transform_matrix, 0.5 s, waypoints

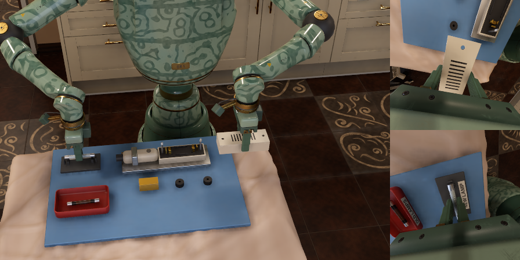R 387 -343 823, 0 -1 -100, -100 2 0, 11. L 496 136 917, -1 -1 -100, -100 2 1, 56. Base. Camera 1635 -178 1949, -75 11 -65, 15 99 0
right matrix: -0.020 -1.000 0.000 0.387 -1.000 0.020 -0.006 -0.343 0.006 0.000 -1.000 0.823; gripper: 0.011
left matrix: -0.017 -1.000 -0.007 0.496 -1.000 0.017 -0.005 0.136 0.005 0.007 -1.000 0.917; gripper: 0.056
base: 0.000 0.000 0.000

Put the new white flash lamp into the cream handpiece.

right matrix: -0.019 -1.000 0.002 0.391 -1.000 0.019 -0.006 -0.304 0.006 -0.002 -1.000 0.897; gripper: 0.008
left matrix: -0.007 -1.000 0.000 0.496 -1.000 0.007 0.004 0.135 -0.004 0.000 -1.000 0.918; gripper: 0.051
